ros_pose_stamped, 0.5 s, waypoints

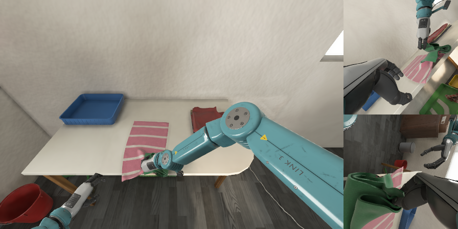R 450 107 104, 75 12 -64, -38 88 -27, 0, tips 19 36 125, 21 51 126, 3 50 125. L 314 313 101, 51 -13 -85, -82 22 -53, 51, tips 14 -14 124, 21 -80 125, 4 -80 125. Base. Head 0 42. Camera 113 0 712, 74 0 -67, 0 -100 0
right_pose: {position: {x: 0.4503, y: 0.1071, z: 0.1041}, orientation: {x: -0.236, y: 0.875, z: -0.044, w: 0.419}}
right_gripper: {position: 0.0000}
right_thumb: {thumb_x: 0.0195, thumb_y: 0.0358, thumb_z: 0.1254}
right_index: {index_x: 0.0212, index_y: 0.0514, index_z: 0.1259}
right_middle: {middle_x: 0.0029, middle_y: 0.0499, middle_z: 0.1252}
left_pose: {position: {x: 0.3140, y: 0.3129, z: 0.1012}, orientation: {x: -0.585, y: 0.763, z: -0.217, w: 0.169}}
left_gripper: {position: 0.0513}
left_thumb: {thumb_x: 0.0145, thumb_y: -0.0137, thumb_z: 0.1242}
left_index: {index_x: 0.0212, index_y: -0.0799, index_z: 0.1253}
left_middle: {middle_x: 0.0040, middle_y: -0.0802, middle_z: 0.1253}
base: {forward: 0.0000, left: 0.0000, turn_left: 0.000}
head: {pan: 0.000, tilt: 0.734}

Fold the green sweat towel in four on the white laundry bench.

right_pose: {position: {x: 0.4296, y: 0.1293, z: 0.0793}, orientation: {x: -0.223, y: 0.869, z: -0.127, w: 0.424}}
right_thumb: {thumb_x: 0.0211, thumb_y: 0.0784, thumb_z: 0.1016}
right_index: {index_x: 0.0179, index_y: 0.0235, index_z: 0.1107}
right_middle: {middle_x: 0.0049, middle_y: 0.0378, middle_z: 0.1181}
left_pose: {position: {x: 0.3141, y: 0.3128, z: 0.1013}, orientation: {x: -0.585, y: 0.763, z: -0.218, w: 0.169}}
left_gripper: {position: 0.0515}
left_thumb: {thumb_x: 0.0146, thumb_y: -0.0134, thumb_z: 0.1242}
left_index: {index_x: 0.0212, index_y: -0.0801, index_z: 0.1254}
left_middle: {middle_x: 0.0040, middle_y: -0.0803, middle_z: 0.1253}
base: {forward: -0.0001, left: 0.0001, turn_left: 0.000}
